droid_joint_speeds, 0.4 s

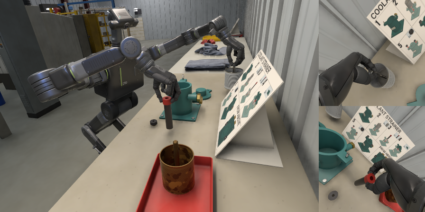R joints 121 58 -89 104 -87 71 -160, 531 -224 154, 0 0 -100, 88 47 0, 25, tips 16 25 124, 25 64 126, 8 66 126, -10 43 56, -22 42 51. L joints 124 47 -97 82 85 -72 34, 629 268 171, 0 0 -100, -100 6 0, 3, tips 16 -37 124, 24 -53 125, 6 -57 125, -10 -40 59, -21 -40 53. Torso joints 183. Base. Camera 907 -746 436, -56 70 -43, 81 58 -10

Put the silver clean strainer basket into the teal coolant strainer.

[0.00, 0.00, 0.00, 0.00, 0.00, 0.00, 0.00, 0.90, 0.000, 0.000, 0.000, 0.000, 0.000, 0.000, 0.000, 0.000, 0.000, 0.000, 0.000, 0.000, 0.000, 0.000, 0.000, 0.20, -0.19, 0.09, 0.14, 0.22, -0.14, 0.01, 1.00, 0.000, -0.004, -0.002, -0.002, 0.003, -0.002, 0.000, 0.003, -0.001, -0.001, -0.002, -0.003, 0.000, -0.001, -0.003, 0.001, 0.000, 0.000, 0.000]
